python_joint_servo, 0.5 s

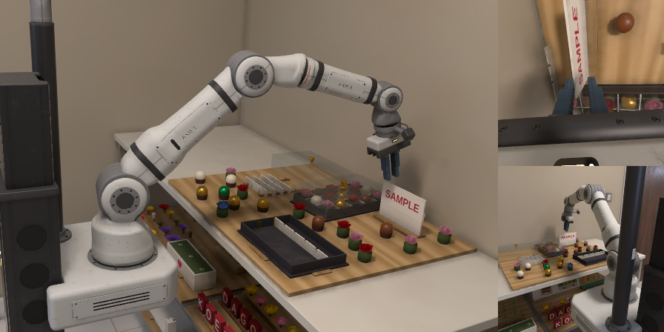R joints 10 41 63 3 61 -102, 769 -119 940, 27 0 -96, -96 -1 -27, 18. Torso joints 362. Base. Camera -265 -1177 1404, 46 83 -31, 88 -47 6
arm.servo_j([0.180, 0.716, 1.101, 0.051, 1.056, -1.777])
arm.gripper.move(0.018)
torso.move(0.362)
base.move(0.000, 0.000, 0.000)

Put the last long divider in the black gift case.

arm.servo_j([0.126, 0.981, 0.689, 0.048, 1.112, -1.718])
